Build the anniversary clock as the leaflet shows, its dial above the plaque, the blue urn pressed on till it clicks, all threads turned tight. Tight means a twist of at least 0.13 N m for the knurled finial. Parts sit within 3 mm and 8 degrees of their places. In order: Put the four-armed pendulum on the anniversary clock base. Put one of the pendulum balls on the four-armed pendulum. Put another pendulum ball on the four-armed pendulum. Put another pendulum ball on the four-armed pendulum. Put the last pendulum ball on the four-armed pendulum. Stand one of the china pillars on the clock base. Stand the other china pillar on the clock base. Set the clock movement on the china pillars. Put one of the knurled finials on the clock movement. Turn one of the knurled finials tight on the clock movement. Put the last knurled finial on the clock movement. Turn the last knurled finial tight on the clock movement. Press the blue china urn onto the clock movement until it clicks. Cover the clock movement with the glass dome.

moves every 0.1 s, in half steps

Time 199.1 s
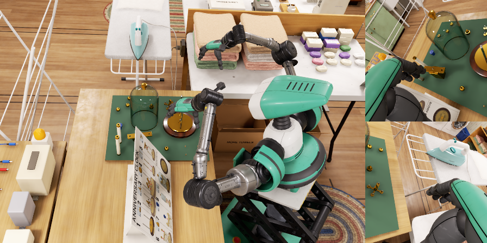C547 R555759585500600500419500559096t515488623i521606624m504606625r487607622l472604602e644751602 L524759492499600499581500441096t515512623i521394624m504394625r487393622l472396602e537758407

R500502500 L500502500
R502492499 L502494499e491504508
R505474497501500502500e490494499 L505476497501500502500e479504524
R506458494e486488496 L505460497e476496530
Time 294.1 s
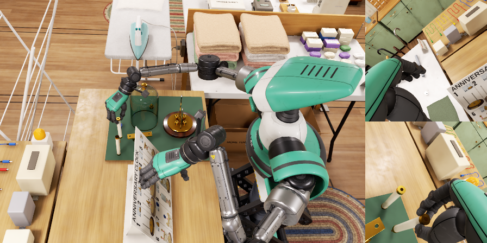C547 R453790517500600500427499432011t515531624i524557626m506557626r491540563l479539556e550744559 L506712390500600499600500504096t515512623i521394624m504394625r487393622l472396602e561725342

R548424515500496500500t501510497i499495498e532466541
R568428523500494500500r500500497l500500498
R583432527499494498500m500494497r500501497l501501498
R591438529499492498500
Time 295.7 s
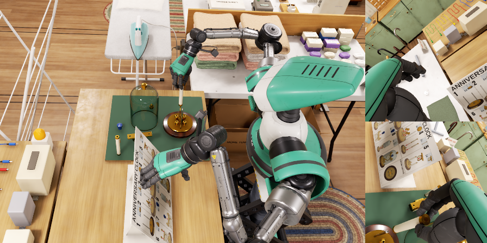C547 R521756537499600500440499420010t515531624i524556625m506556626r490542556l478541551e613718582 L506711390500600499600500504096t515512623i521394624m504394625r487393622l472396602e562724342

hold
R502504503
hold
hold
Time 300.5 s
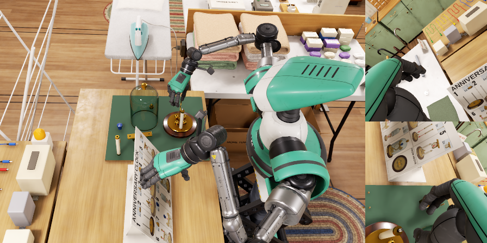C547 R517777534500600500442500418030t515524625i524569625m506570625r490541566l479539559e610718582 L506711390500600499600500504096t515512623i521394624m504394625r487393622l472396602e562724342

R413502456500490500500
R409506454500488500500
R409510451500486500500
R409510451501486502500
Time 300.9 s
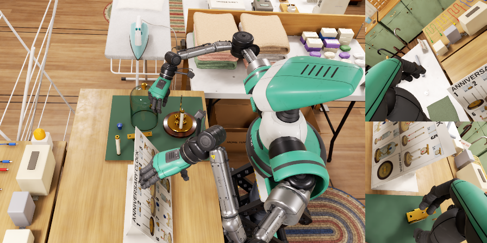C547 R500778525501600499449500414030t515524625i524569625m506570625r490541566l479539559e586729581 L506712390500600499600500504096t515512623i521394624m504394625r487393622l472396602e562724342

R409512451500486503500
R409514451500486503500e399530454
R410518453501486502500
R410518453501486502500
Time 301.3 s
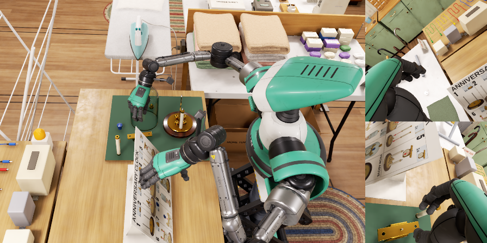C547 R477781512501600500460500408030t515524625i524570625m506570625r490541566l479539559e563737571 L506712390500600499600500504096t515512623i521394624m504394625r487393622l472396602e561725342

R410520453500486503500
R412520455500488503500
R417524458500490503500
R427530463502492503500
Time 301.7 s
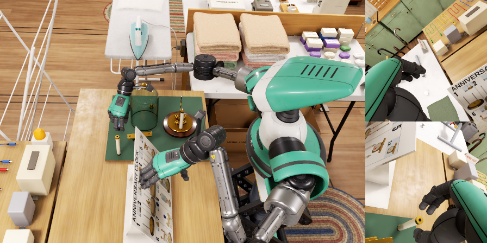C547 R459786502501600499468499405030t515524625i524570625m506570625r490541566l479539559e545741553 L506712390500600499600500504096t515512623i521394624m504394625r487393622l472396602e561725342

R449534477502494503500
R474534491
R491522501
hold
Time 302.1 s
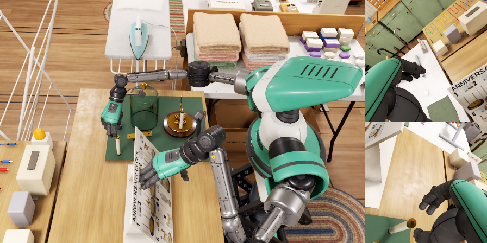C547 R453791499500600500470500405030t515524625i524570625m506570625r490541566l479539559e538742543 L506712390500600499600500504096t515512623i521394624m504394625r487393622l472396602e561725342

hold
hold
R503520500
R504538499
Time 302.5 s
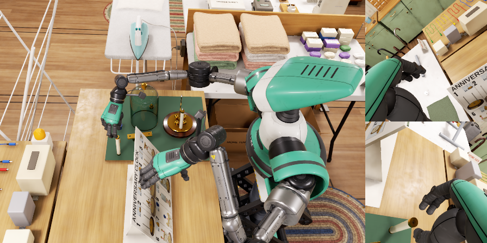C547 R454794499500600500470500405030t515524625i524570625m506570625r490541566l479539559e539743543 L506712390500600499600500504096t515512623i521394624m504394625r487393622l472396602e561725342

R506546501e500512497
R502542503t500504500i500497500m500498500e499508496
R501534502t500506500i500495500m500495500
R501524502t500506500
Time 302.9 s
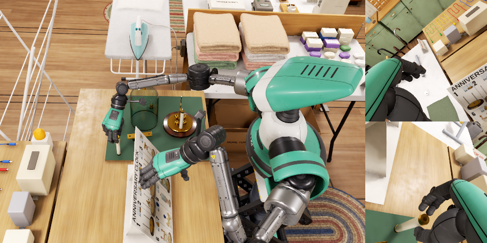C547 R454802499500600500470500405023t515528625i524566625m506567625r490541566l479539559e539745542 L506712390500600499600500504096t515512623i521394624m504394625r487393622l472396602e561725342

R501510502t500505500i500495500m500495500
Rt500505500i500495500m500495500
Rt500505500i500495500m500495500
Rt500505500i500495500m500495500
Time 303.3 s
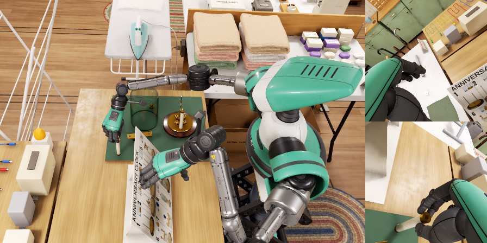C547 R454802499500600500470500405013t515533625i524561626m506561625r490541566l479539559e539746541 L506712390500600499600500504096t515512623i521394624m504394625r487393622l472396602e561725342

Ri500495500m500495500
Rt500502499i500498500m500499500
Rt501507498i499498499m500499499r500500499
R502502503500498500500t501512496i499497498m500497498r500500497l500500497
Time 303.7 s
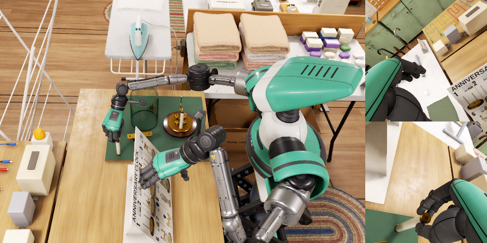C547 R454802499500600500470500405011t515534625i524559626m506560625r490541566l479539559e539746542 L506712390500600499600500504096t515512623i521394624m504394625r487393622l472396602e561725342

Ri499496498l501500497
Ri499495498m500495498r500500497
Rr500500497l501501498
Rl501500498
Rr500500497l500500498
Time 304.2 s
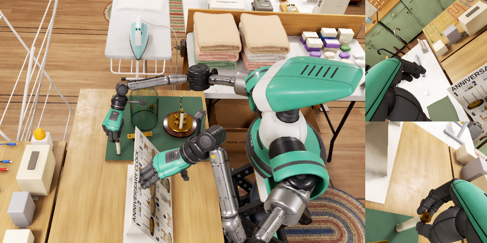C547 R454802499500600500471500404009t515536624i524559625m507560625r490540561l479540555e539746541 L506712390500600499600500504096t515512623i521394624m504394625r487393622l472396602e561725342

R503500500r500500497l500500498
hold
R501500502r500501497l500501498
hold
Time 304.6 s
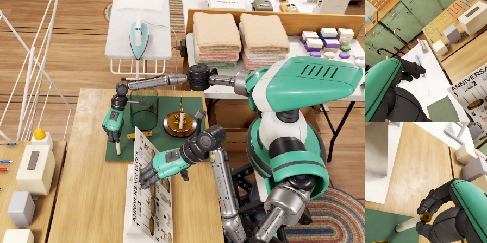C547 R454802499500600500471500404009t515536624i524559625m507560625r490541559l479540553e539746541 L506712390500600499600500504096t515512623i521394624m504394625r487393622l472396602e561725342

hold
R501476502r500501499l500501499
R501452502
R504436502
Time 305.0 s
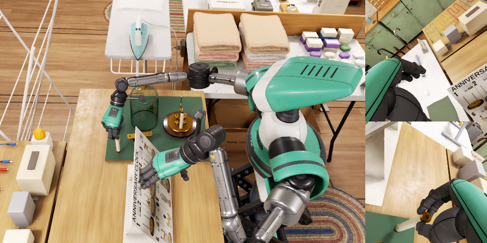C547 R454795499500600500471500404009t515536624i524559625m507560625r490542557l478541552e539744542 L506712390500600499600500504096t515512623i521394624m504394625r487393622l472396602e561725342

R511434505500502500500r499501499l500501499
R530440508500506500500
R553454516500510500500
R576458527497512500500e561484587
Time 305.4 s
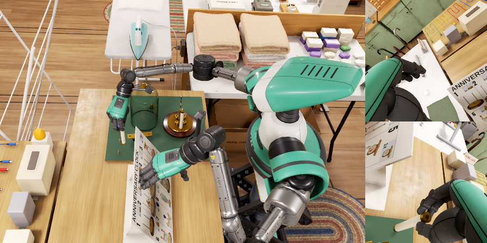C547 R461783501499600500466500406009t515536624i524559625m507560625r489543556l478542551e544741552 L506712390500600499600500504096t515512623i521394624m504394625r487393622l472396602e561725342

R590458537497516500500
R594456546499520498500
R592458550499522498500
R587456554499524498500
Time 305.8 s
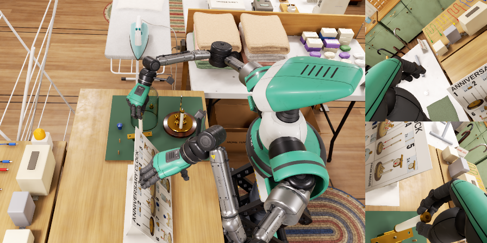C547 R481773511499600500452499412009t515536624i524559625m507560625r489543556l478542551e562736571 L506712390500600499600500504096t515512623i521394624m504394625r487393622l472396602e561725342

R585456558499526498500
R581456563499526498500
R580458568499526498500
R575458572499526498500
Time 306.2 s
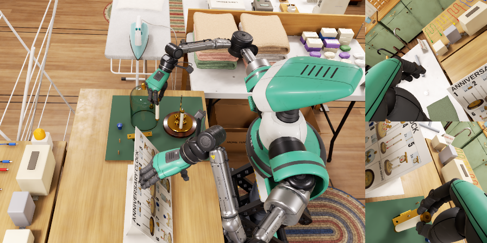C547 R498764524499600500436499424009t515536624i524559625m507560625r489543556l478542551e584728581 L506712390500600499600500504096t515512623i521394624m504394625r487393622l472396602e561725342

R571458577499524498500
R568460582499524498500
R566464586499524498500
R561468589499522498500e590482493
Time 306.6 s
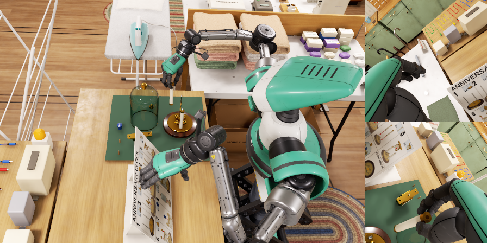C547 R512755541499600500423499436009t515536624i524559625m507560625r489543556l478542551e607720583 L506712390500600499600500504096t515512623i521394624m504394625r487393622l472396602e561725342

R557476592499518498500
R546490585500516500500
R533506575502512499500
R519524551500506497500
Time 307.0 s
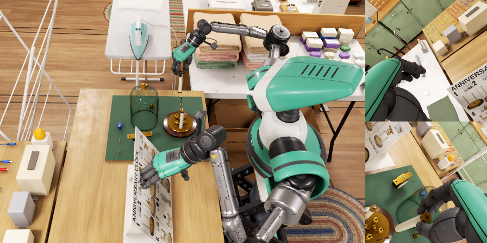C547 R520753557499600500417499444009t515536624i524559625m507560625r489543556l478542551e622718580 L506711390500600499600500504096t515512623i521394624m504394625r487393622l472396602e561725342

R508534526t502509498m499494498
R503526510500502500500
hold
hold
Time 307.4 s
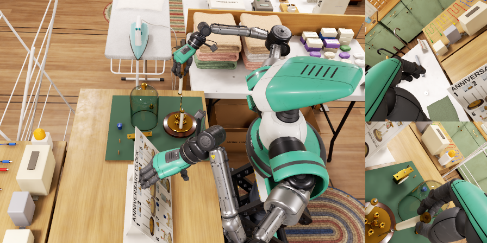C547 R521758560500600499416500446009t516535625i524559625m506559625r489543556l478542551e624718580 L506712390500600499600500504096t515512623i521394624m504394625r487393622l472396602e561725342

hold
R507502503
R511504502
R514504502
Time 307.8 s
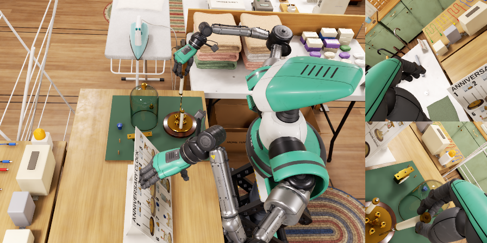C547 R522758560500600500416500446009t516535625i524559625m506559625r489543556l478542551e625717579 L506712390500600499600500504096t515512623i521394624m504394625r487393622l472396602e561725342

R514506502
R510506503t500510497m500496498
R504508502
R500508503
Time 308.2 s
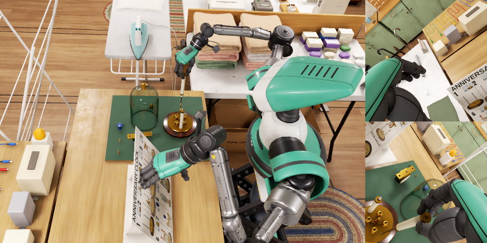C547 R524759560500600500416499446009t515535625i524559625m506559625r489543556l478542551e626717579 L506712390500600499600500504096t515512623i521394624m504394625r487393622l472396602e561725342

R500508503
R500508503
R500510503
R500510503
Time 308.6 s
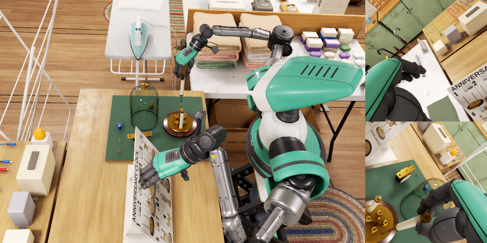C547 R523761560500600500416500446009t515535625i524559625m506559625r489543556l478542551e626717579 L506712390500600499600500504096t515512623i521394624m504394625r487393622l472396602e561725342

R501510502
hold
hold
hold
R504518499
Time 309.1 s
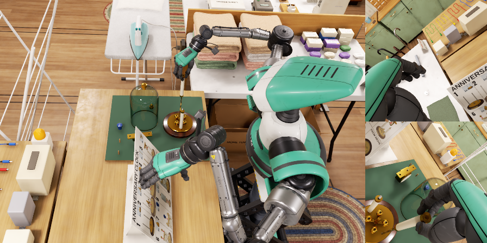C547 R523762560500600500416500446009t515535625i524559625m506559625r489543556l478542551e626717579 L506712390500600499600500504096t515512623i521394624m504394625r487393622l472396602e561725342

R504538495
R504554495
R503562498
R503568500
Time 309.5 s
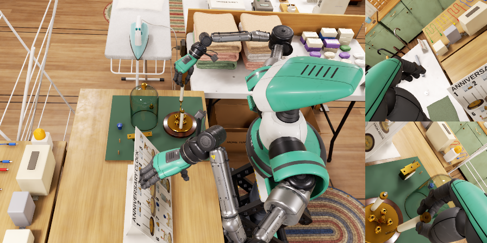C547 R524770558500600499416500446009t515535625i524559625m506559625r489543556l478542551e626717579 L506712390500600499600500504096t515512623i521394624m504394625r487393622l472396602e561725342

R501572502
R501574502
R503574500
R503564500
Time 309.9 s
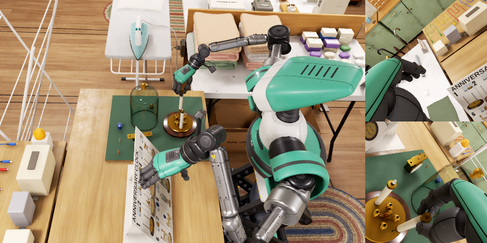C547 R523787559500600499416499446009t515535625i524559625m506559625r489543556l478542551e623717580 L506712390500600499600500504096t515512623i521394624m504394625r487393622l472396602e561725342

R503550500t500507497i499497499m500496498
R502534499t500502500i500499500m500499500
R502522499t500499500i500501500m500501500
R503512500t501499500i500502500
